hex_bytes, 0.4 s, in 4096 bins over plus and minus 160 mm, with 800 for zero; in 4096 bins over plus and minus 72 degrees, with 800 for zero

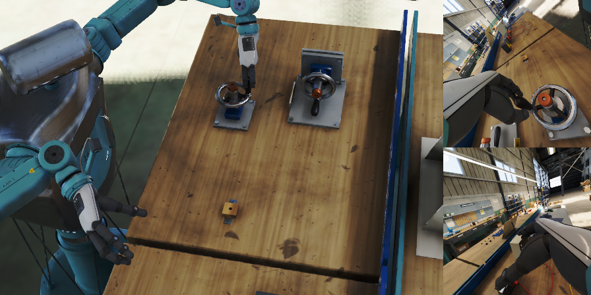R -243 1067 723, 84 49 -21, -14 -18 -97, 96, tips 15 -12 123, 21 106 124, 4 106 125. L -14 1347 1454, -1 100 0, -12 0 99, 30, tips 15 -25 125, 24 -70 125, 6 -70 125. Base. Camera 1507, -5 75 66, 100 7 0

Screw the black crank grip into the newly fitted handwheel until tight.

80080080080080080000080080080080080080080080080080C8067768008007F27187FB8B17FD8057467F980075A800800800800
